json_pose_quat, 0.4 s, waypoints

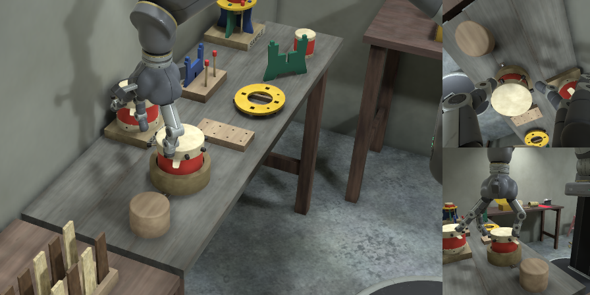R 716 85 132, 3 0 -100, 81 -59 3, 79, tips 0 -52 176, 30 123 159, 0 50 178, -30 125 157. Camera 208 1260 1021, 24 -78 -58, -95 -32 3
{"arm": {"position": [0.716, 0.085, 0.132], "rotation": [0.008, 0.891, 0.453, 0.014], "gripper": 0.079, "thumb": [0.000, -0.052, 0.176], "index": [0.030, 0.123, 0.159], "middle": [0.000, 0.050, 0.178], "ring": [-0.030, 0.125, 0.157]}}

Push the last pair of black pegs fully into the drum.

{"arm": {"position": [0.711, 0.088, 0.121], "rotation": [-0.001, 0.862, 0.507, -0.001], "gripper": 0.078, "index": [0.030, 0.125, 0.157]}}
